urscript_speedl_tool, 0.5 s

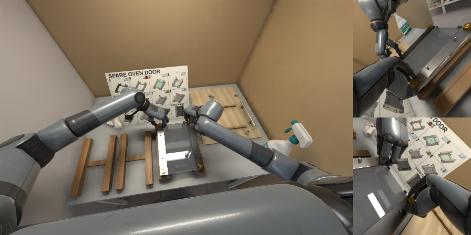R 73 609 401, 1 100 1, -51 0 86, 23, tips 17 27 124, 25 66 125, 6 67 125, -13 40 66. L -94 608 380, 0 100 0, -100 -1 8, 23, tips 17 -27 123, 25 -67 124, 6 -66 124, -13 -40 66. Base. Camera 658, 0 82 57, 100 0 0

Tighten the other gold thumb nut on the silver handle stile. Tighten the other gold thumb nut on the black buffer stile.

speedl(in_tool([-0.005, -0.001, 0.002, 0.01, 0.02, -1.92]), a=5) # right
rq_move(194) # right
set_thumb([0.000, 0.000, 0.000]) # right
set_index([0.000, 0.000, 0.000]) # right
set_middle([0.000, 0.000, 0.000]) # right
set_ring([0.000, 0.000, 0.000]) # right
speedl(in_tool([0.002, -0.005, -0.002, 0.00, 0.01, -1.92]), a=5) # left
rq_move(194) # left
set_thumb([0.000, 0.000, 0.000]) # left
set_index([0.000, 0.000, 0.000]) # left
set_middle([0.000, 0.000, 0.000]) # left
set_ring([0.000, 0.000, 0.000]) # left
set_base([0.000, 0.000, 0.000])
